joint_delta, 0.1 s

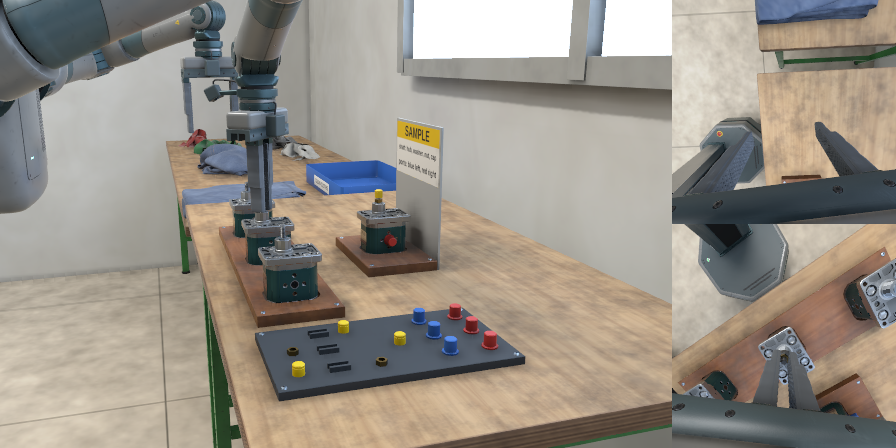R joints 115 13 -115 114 106 -64 133, 485 2 121, 0 0 -100, 66 75 0, 12. L joints 106 81 -88 116 -80 105 -47, 449 493 213, 0 1 -100, 99 10 0, 95. Torso joints 721. Base. Camera 310 -1114 368, 26 93 -25, 96 -27 -1

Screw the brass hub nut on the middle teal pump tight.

R527487465500523540802488 L500500500499500500499500 B500500500
